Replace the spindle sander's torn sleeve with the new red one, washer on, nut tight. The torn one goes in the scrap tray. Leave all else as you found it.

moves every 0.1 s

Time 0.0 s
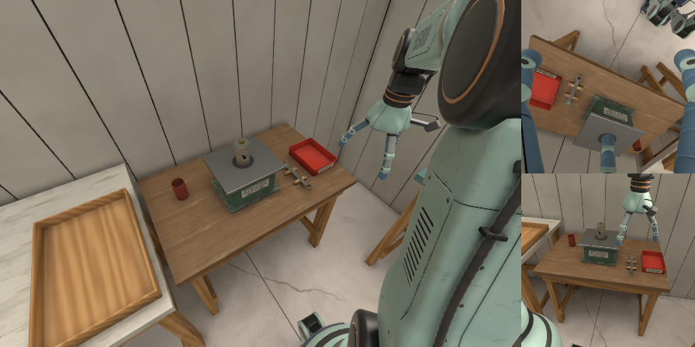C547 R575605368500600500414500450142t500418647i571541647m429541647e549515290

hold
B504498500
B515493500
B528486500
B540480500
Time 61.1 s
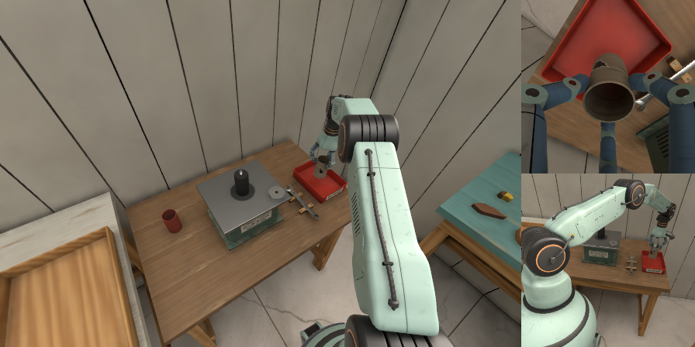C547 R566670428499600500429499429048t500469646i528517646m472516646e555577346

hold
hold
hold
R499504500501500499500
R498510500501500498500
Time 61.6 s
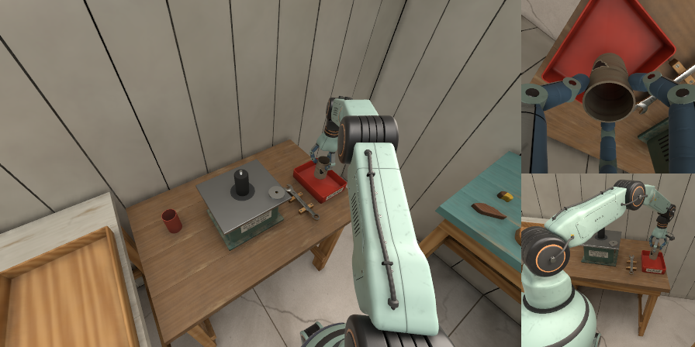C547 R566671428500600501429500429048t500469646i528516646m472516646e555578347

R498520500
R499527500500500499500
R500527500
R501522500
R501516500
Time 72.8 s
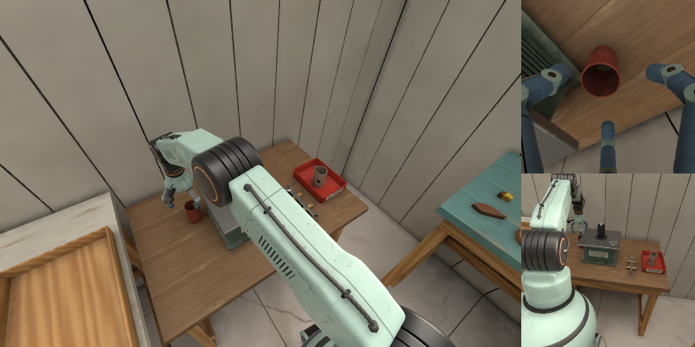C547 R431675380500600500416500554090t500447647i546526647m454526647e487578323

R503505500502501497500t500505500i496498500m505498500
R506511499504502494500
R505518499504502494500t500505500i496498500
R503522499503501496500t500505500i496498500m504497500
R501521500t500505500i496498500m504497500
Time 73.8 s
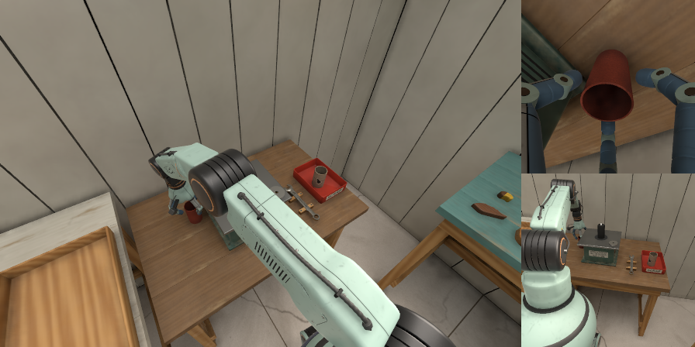C547 R433687380508600506417504556065t500461647i536520647m465520647e484585323

Rt500505500i495498500m504497500
Rt500505500i495498500m504497500
Rt500505500i495498500m505498500
Rt500505500i495497500m505498500
Rt500505500i495497500m505498500
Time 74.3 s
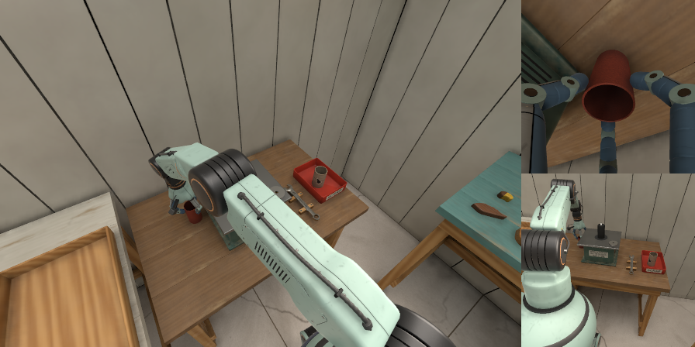C547 R433687380508600506417504556051t500468647i530517647m471517647e484585323

Rt500501500i499499500m501500500
Rt500503499i495497498m505497498
Rt500507498i491494497m509494497
R500499500t500509497i488493496m512493496
R500493500t500509497
R500485500
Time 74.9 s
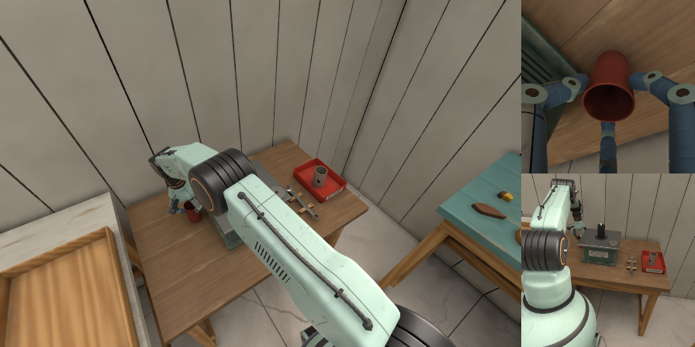C547 R433685380508600506417504556048t500469646i529516647m472516646e484584322

R500472500
R500460500
R500453500
R500450500
R500448500
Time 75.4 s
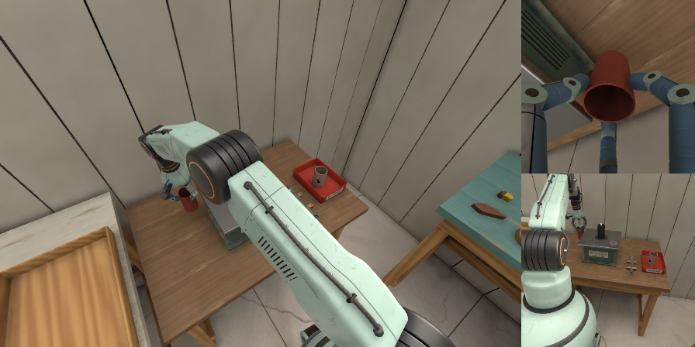C547 R433663380508600506417503556048t500469646i529517647m472516646e487570320

R501449500500499500500
R503449500499491500500
R507450500498481500500
R516453501498470500500
R524456502498461501500
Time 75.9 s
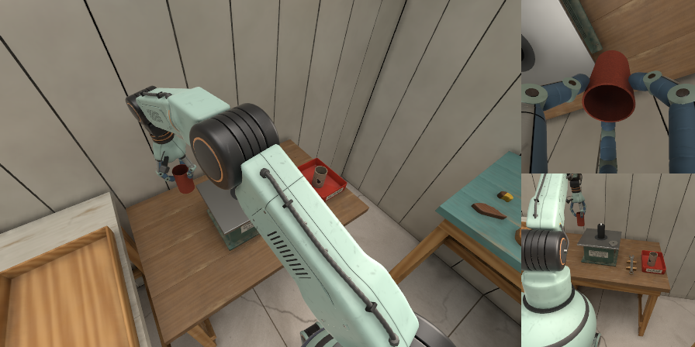C547 R437636380506600506405504531048t500469646i529517647m472516646e493555316

R532461502498457501500
R539467502498456501500
R544473502499455501500
R547478503500455500500
R549483503500455500500
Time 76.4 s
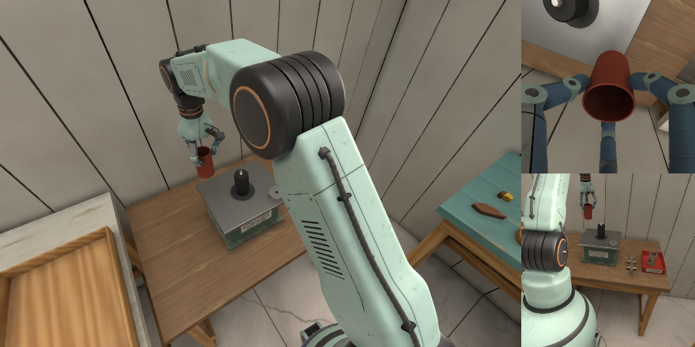C547 R459618382498600506414502449048t500469646i529517647m472516646e510536310

R549488503501456501500
R547493503502457501500
R543498502502458500500
R530503501502467500500
R517507501502478500500
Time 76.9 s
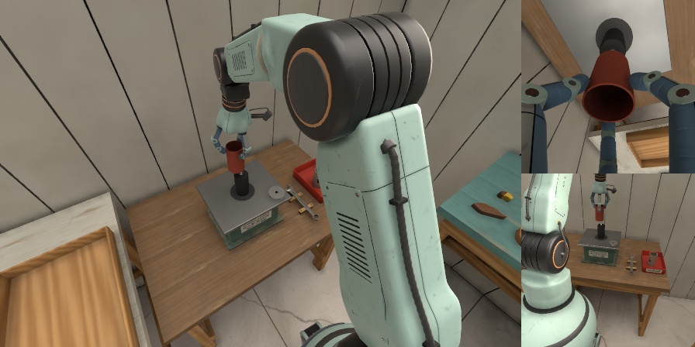C547 R481615383492600506468503405048t500469646i529517647m472516646e523527305

R507512501501489500500
R502514501
R500510500
hold
hold
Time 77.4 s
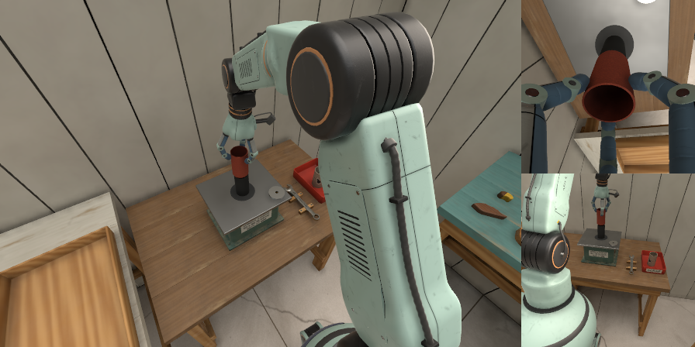C547 R484621383491599506482504402048t500469646i529517647m472516646e524527306

R500500500
hold
R500504501499500499500
R501507502498500499500i488495496m510493496
R500509502
R500510501
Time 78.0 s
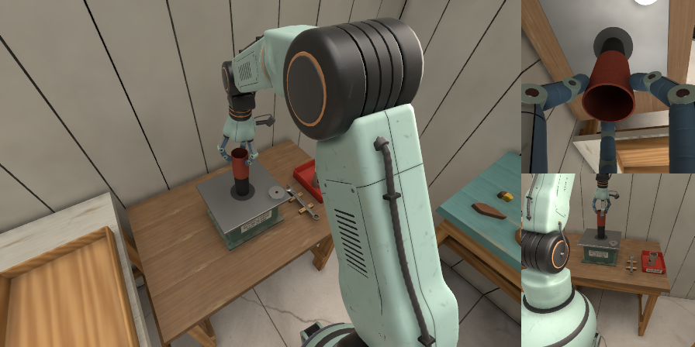C547 R484623384492600504482502402048t500469646i528517646m472516646e523529308

R500517500
R500524500
R500530500
R500532500
R500532499i490493497
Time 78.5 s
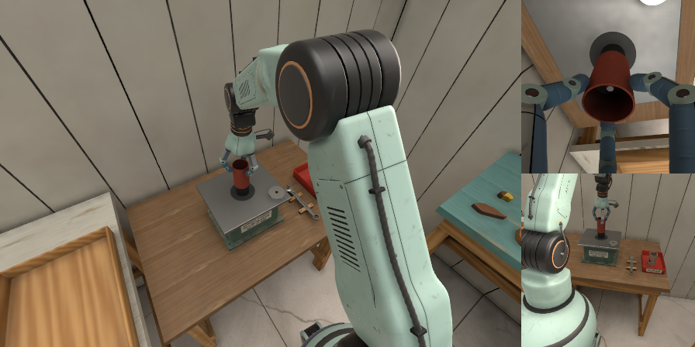C547 R484637384492600504482502402048t500469646i528517646m471516646e521533312

R500528500
R500520500
R501512500
hold
R500501500
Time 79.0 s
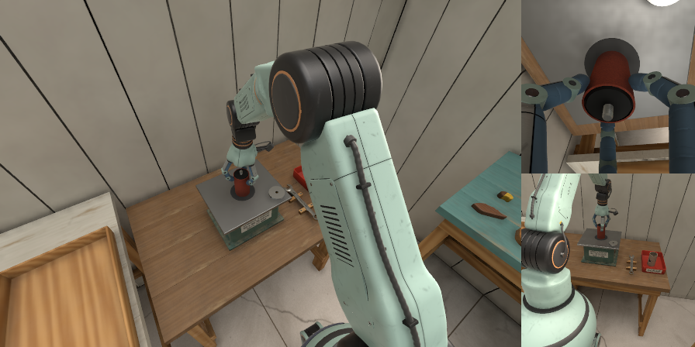C547 R484646384492600504482503402048t500469646i528517646m471516646e519536316

R500501500
Rm511495497
Rt500506498i492495497m509496497
Rt500502499i497498499m503498499
Rt500499500i501501500m499500500
Rt500497500i503502500m497501500
Rt500495500i504502500m496502500
Rt500481500i515508500m485509500
Rt500480500i516508500m484510500
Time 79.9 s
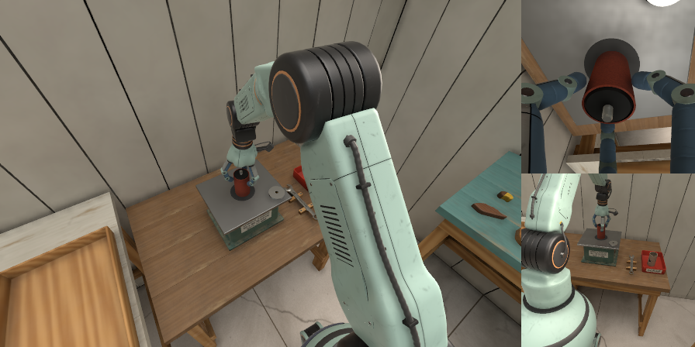C547 R484647384492600504482503402061t500462646i533520647m466519646e519536316

Ri513507500m488508500
Rt500494500i506503500
hold
R500498500
R500491500
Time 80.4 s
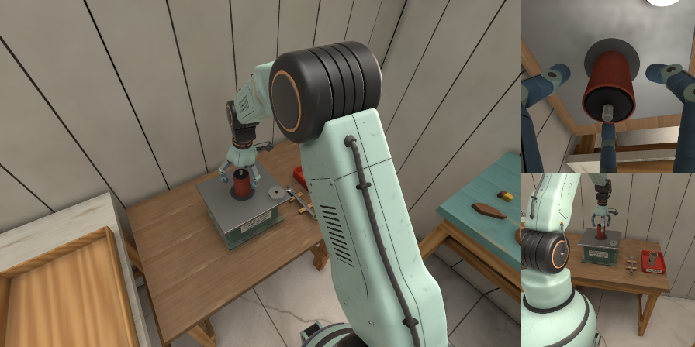C547 R484646384492600504482503402090t500447646i546526647m454527646e519536316

R500483500
R500473500
R501467500
R504472499500501499500
R510480499499502499500
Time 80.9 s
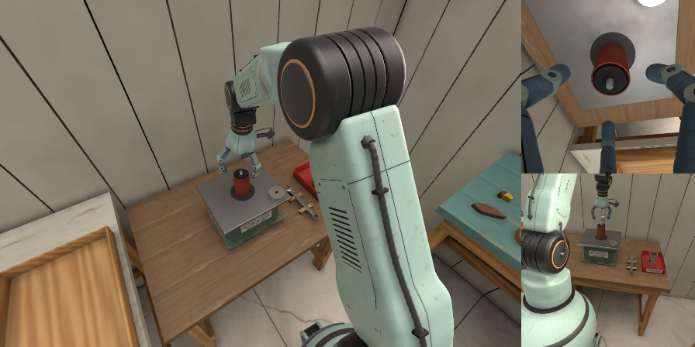C547 R485633384493600504481503402090t500447646i546527647m454527646e522531311

R523485498499504499500
R536490495498505498500
R543500493498506498500
R544511494499506498500
R538524495499506498500
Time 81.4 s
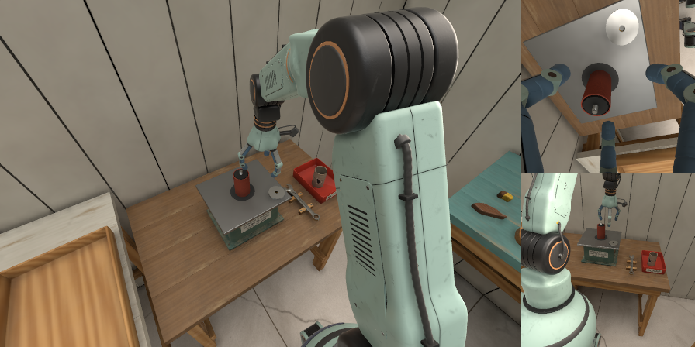C547 R504631382495600503472501404090t500447646i546526647m454527646e529526307

R530534496498506498500
R521540497498506497500
R513542498499506497500
R506534499499505498500
R502523500500504499500
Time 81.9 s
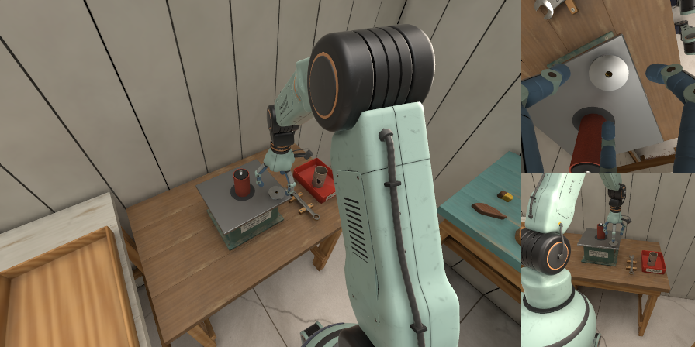C547 R514649380499600500462500407090t500447646i546526647m454527646e530532315

R500512500500503499500
hold
hold
hold
R500503499t500505500i496498500m505497500
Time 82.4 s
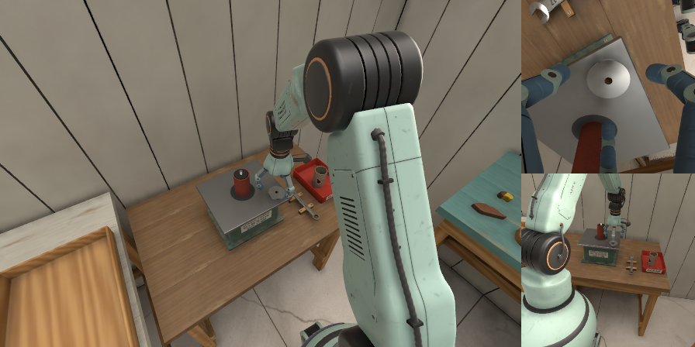C547 R514654380500600500459500409090t500447646i546526647m454527646e529534317

R500508499
R500513500t500505500i496498500
R500516500t500505500i496497500m504497500
R500515500t500505500i496497500m504497500
R500511500t500505500i496497500m504497500
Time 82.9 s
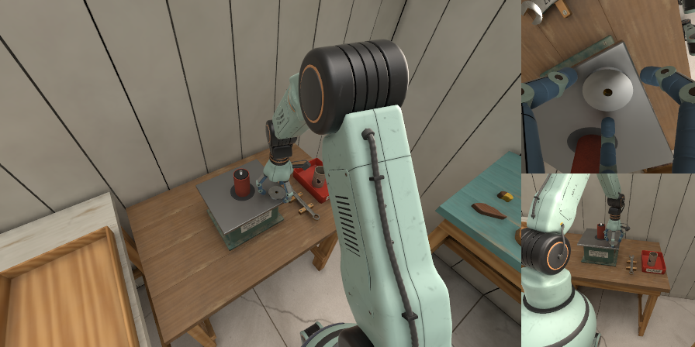C547 R514661380500600500459500409074t500455646i540523647m461522646e528537320

R500505500t500505500i496498500m504498500
Rt500505500i495498500m504498500
R500500500t500505500i495498500m504498500
Rt500505500i495497500m504498500
Rt500505500i495497500m504498500
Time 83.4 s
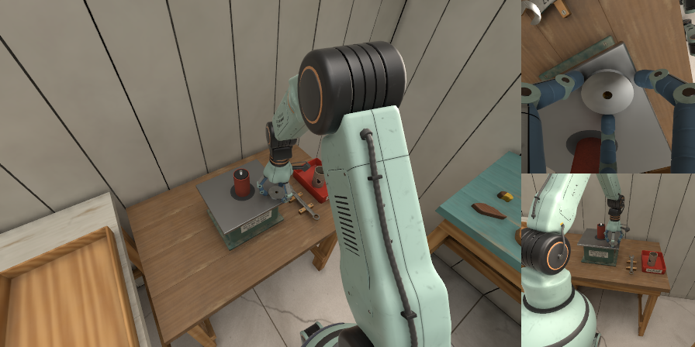C547 R514662380500600500459500409061t500463647i534520647m466520646e528537320

Rt500505500i495497500m504498500
Rt500505500i495497500m504498500
Rt500505500i495497500m504498500
Rt500501500i499499500m500499500
Rt500503499i495497498m504497499
R500499500t500507497i490494496m509495497
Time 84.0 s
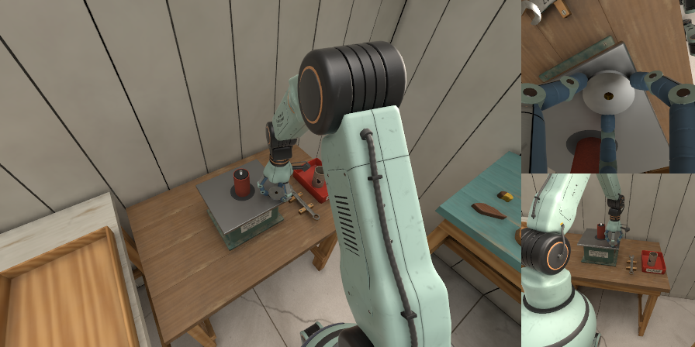C547 R514662380500600500459500409053t500467647i530517647m469518647e528537320

R500495500t500509497i488493495m512493496
R500488500i489493496
R499475500501498500500m511494497
R497462501501497500500
R491453501500495500500
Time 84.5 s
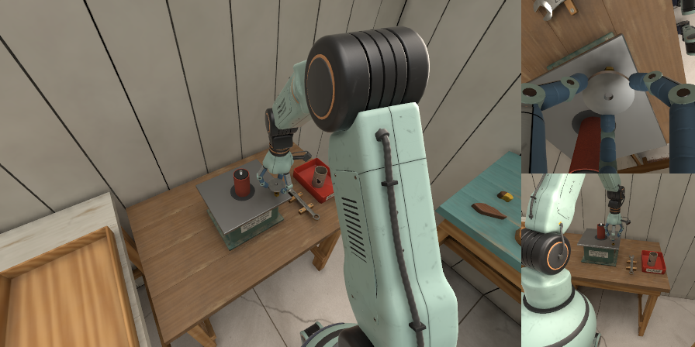C547 R513648380500600501462501407051t500467646i529517646m470517646e529532315

R483451502499493500500
R472458504499493500500
R462466505500493500500
R455479506500492500500
R452491507500492501500
